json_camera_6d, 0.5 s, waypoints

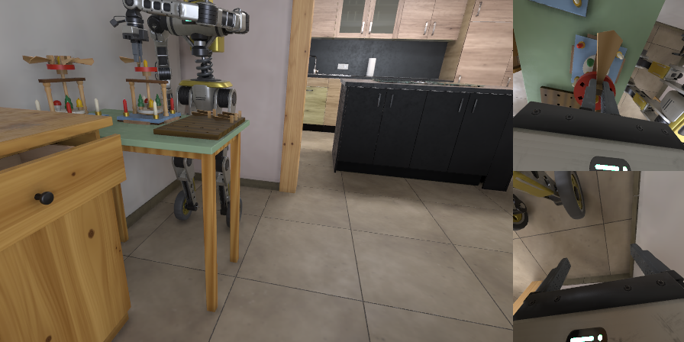R -566 -158 1926, 2 91 41, -99 -4 16, 110. L -501 -474 1181, -5 93 36, 21 -34 92, 10. Base. Camera 1032, 4 -93 -36
{"right": {"position": [-0.566, -0.158, 1.926], "rotation": [-0.161, 0.413, -0.896, -0.987, -0.045, 0.156], "gripper": 0.110}, "left": {"position": [-0.501, -0.474, 1.181], "rotation": [-0.976, -0.125, 0.179, 0.211, -0.338, 0.917], "gripper": 0.010}, "base": [0.000, 0.000, 0.000]}

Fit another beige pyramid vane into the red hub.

{"right": {"position": [-0.566, -0.158, 1.926], "rotation": [-0.161, 0.413, -0.896, -0.987, -0.045, 0.157], "gripper": 0.110}, "left": {"position": [-0.501, -0.473, 1.181], "rotation": [-0.976, -0.125, 0.179, 0.211, -0.338, 0.917], "gripper": 0.025}, "base": [0.000, 0.000, 0.000]}
